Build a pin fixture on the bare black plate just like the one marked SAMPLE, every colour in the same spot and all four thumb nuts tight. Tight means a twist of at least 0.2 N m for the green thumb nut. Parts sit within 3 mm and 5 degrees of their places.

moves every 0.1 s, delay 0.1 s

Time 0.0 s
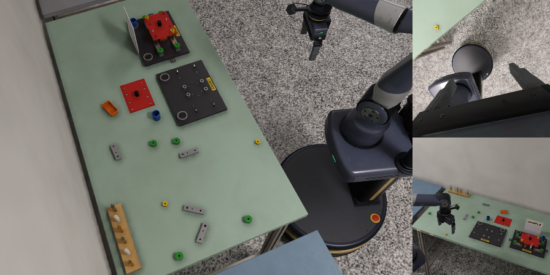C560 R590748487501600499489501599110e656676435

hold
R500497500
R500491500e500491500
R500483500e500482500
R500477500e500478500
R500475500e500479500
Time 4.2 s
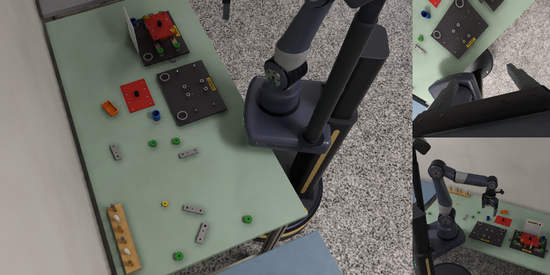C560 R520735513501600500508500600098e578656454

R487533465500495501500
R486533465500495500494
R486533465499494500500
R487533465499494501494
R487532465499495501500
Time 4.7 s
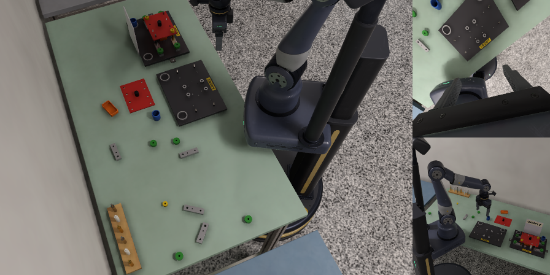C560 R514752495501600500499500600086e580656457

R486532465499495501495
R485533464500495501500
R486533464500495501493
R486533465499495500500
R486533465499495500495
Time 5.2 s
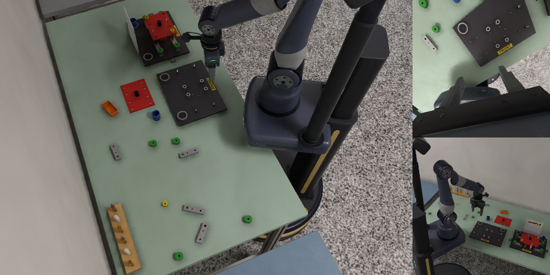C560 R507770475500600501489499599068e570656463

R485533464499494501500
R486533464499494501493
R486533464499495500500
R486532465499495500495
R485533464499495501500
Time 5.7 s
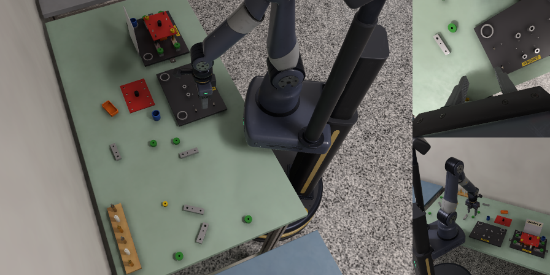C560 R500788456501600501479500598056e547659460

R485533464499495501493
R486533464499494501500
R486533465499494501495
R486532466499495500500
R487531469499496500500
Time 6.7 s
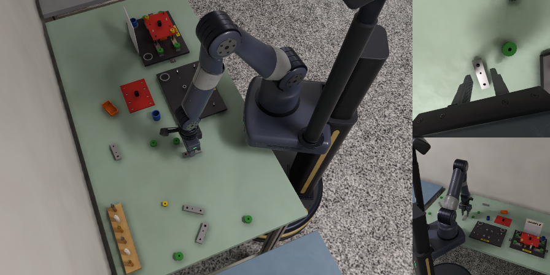C560 R489821424500600501463499593038e512681436

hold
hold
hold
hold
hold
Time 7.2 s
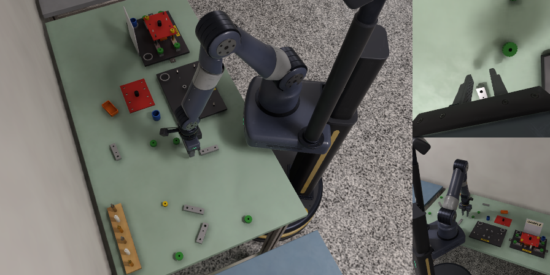C560 R489821424500600500463500593035e512681436

R501499502
hold
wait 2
R509490502
R520482503
R533488505
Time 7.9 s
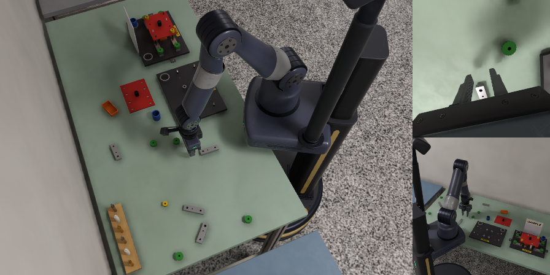C560 R492818425500600500464500593035e517677437

R541500506500501500500
R536510506
R525514504
R513510502
R505504501
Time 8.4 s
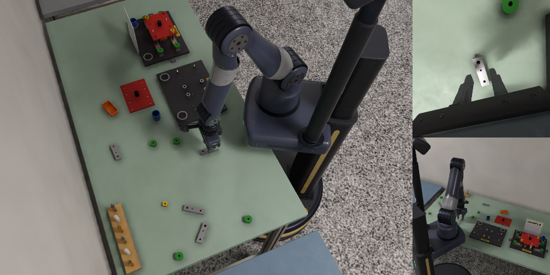C560 R508821427500600500464500593035e518678433

R501500501
hold
R500500501
R501507502
R502513503500500500493
R502513503
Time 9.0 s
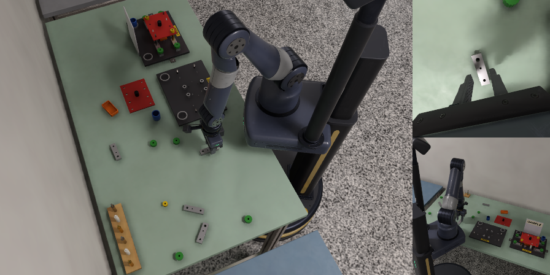C560 R509823428500600500464500593035e515681432

R501510502
R501506501
hold
hold
R500499501500500500483
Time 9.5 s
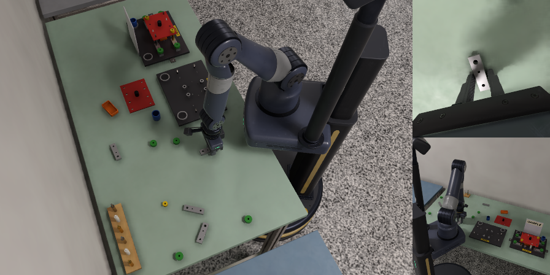C560 R509827428500600500464500593028e512683431

hold
hold
hold
hold
hold
R498488507499507500500
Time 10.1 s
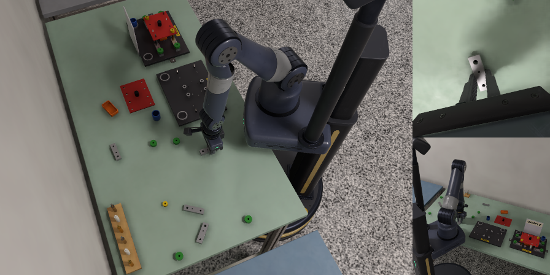C560 R509827428500600500464500593019e513683431

R496478515499515500500
R492477528500526500500
R488482537500535500500
R485486543500540500500
R485490544500542500500
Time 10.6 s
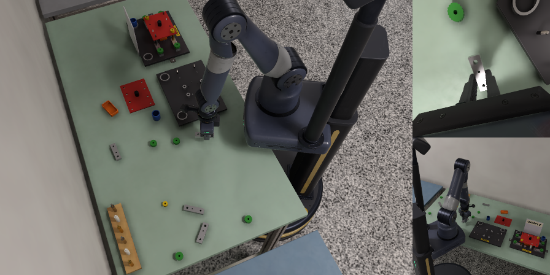C560 R504817441500600499509501600019e516675444

R485491544501542500500
R485491544501542500500
R486493543500541500500
R486496541500540500500
R488503533501532500500
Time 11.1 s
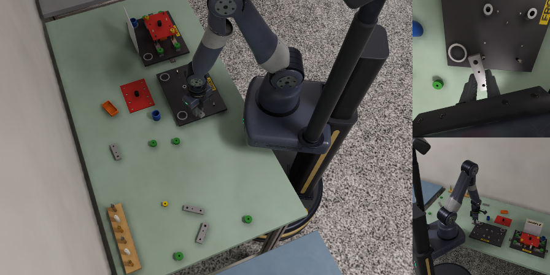C560 R495813464500600499577501564019e517672463

R491510524501523500500
R496508513500512500500
hold
R501500500
hold
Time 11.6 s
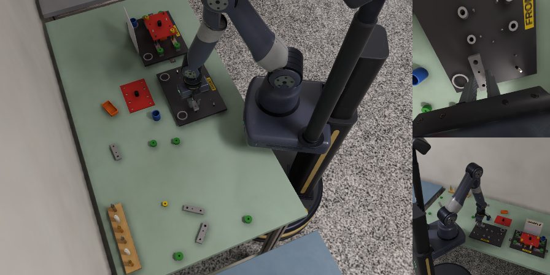C560 R492816473500600499592500539019e514675471

hold
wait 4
R501501500501501500500
R501502500501501499500
R501504500
R501506501
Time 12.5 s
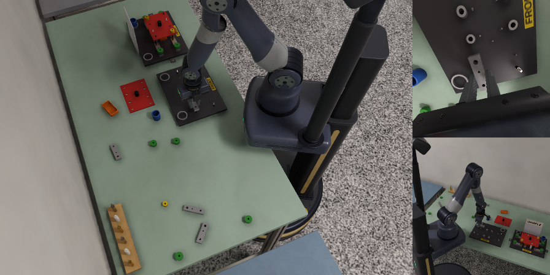C560 R492817473501600500592499538019e513676470

hold
R500501500
hold
hold
R501504500
R501508500
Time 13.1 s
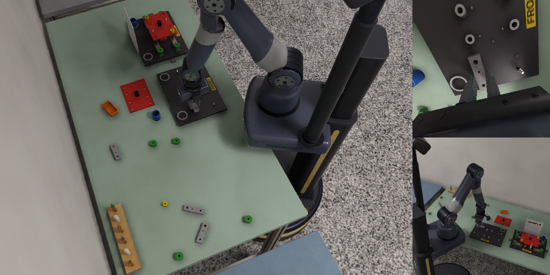C560 R492819473501600500592499538019e512677470

R500510500
R501510500
R501510500
R501509500
hold
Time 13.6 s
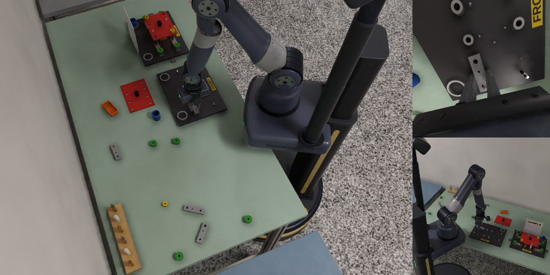C560 R492824473501600501592499538020e507681471

R500500500499500500511
hold
hold
hold
hold
hold
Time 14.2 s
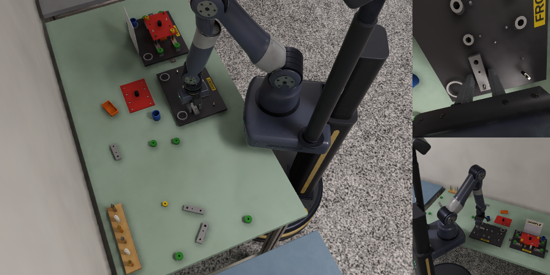C560 R492824473501600500592499538031e507681471

R498485499
R493472495
R479475486
R464485479500499500500
R455493475500498500500
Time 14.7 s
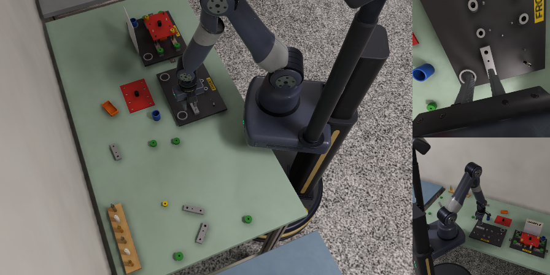C560 R486815468501600500592499539031e513676468

R454499473500498500503
R456502473
R455502474499499501500
R455501474499499501500
R455501474500499500500
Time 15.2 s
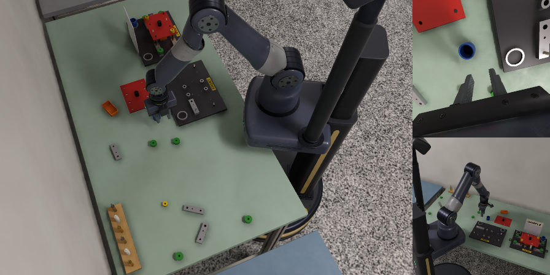C560 R460815453501600500591499541034e506682458

R454501474500498501500
R455502474
R455501474499499501500
R455501474499499501503
R456502474500498501500
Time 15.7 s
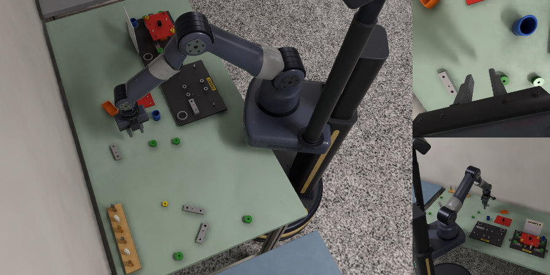C560 R433816436500600500590500544036e494698449

R459504476
R466509480499499501500
R476513487
R487509493
hold
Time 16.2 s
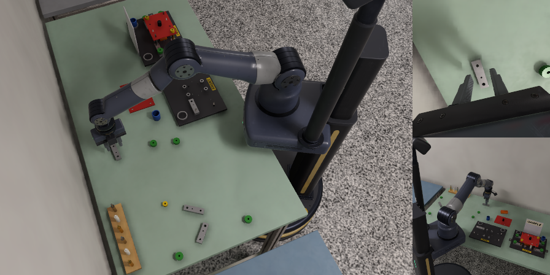C560 R417821426500600500589500545037e487714444

hold
hold
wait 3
R501498501
hold
hold
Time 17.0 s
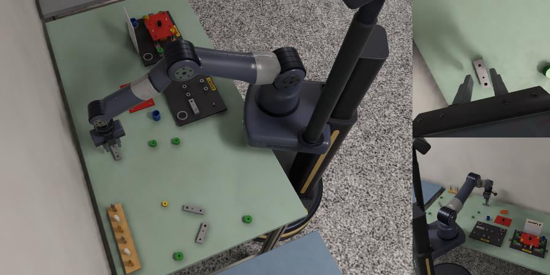C560 R417821426500600500589500545037e486715444

hold
R501507501500500499500
R502515501500500499492
R502516501500500499500
R501511501
R501506501
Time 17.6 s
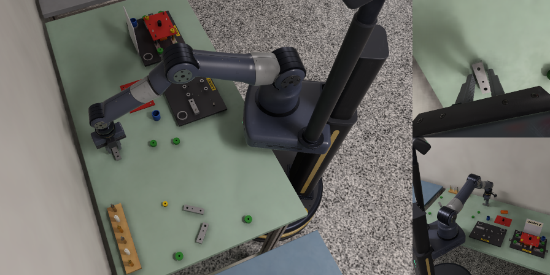C560 R417826426501600500589499545029e485719444

hold
R501499500
R501499500500500500483
hold
hold
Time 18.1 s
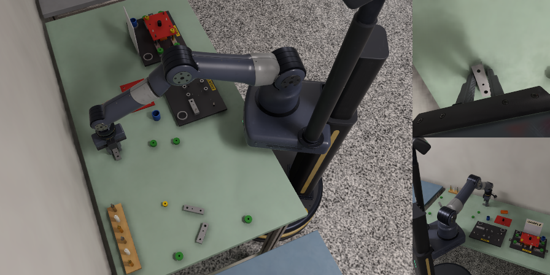C560 R417828426501600500589499545023e485720443

hold
hold
hold
R505487507
R510475514
R518474525
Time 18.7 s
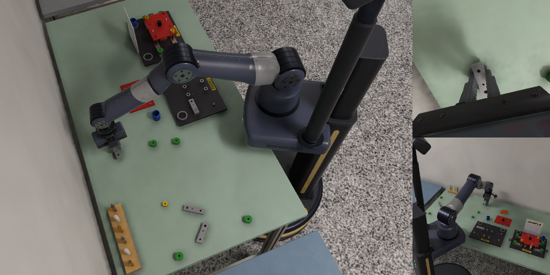C560 R418824428501600500589499545019e485718444

R525482535500501500500
R528489540
R529493542500501500500
R529495543
R529495542501501500500
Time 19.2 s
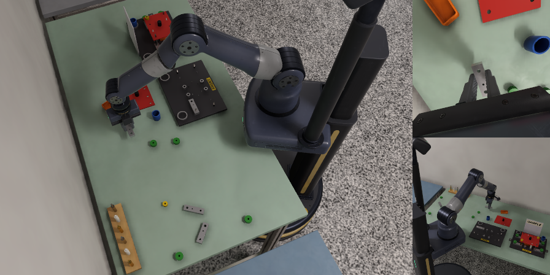C560 R431817448500600499590500544019e492700454

R529495542501502500500
R529495542
R529495542
R529495542500501500500
R529495541
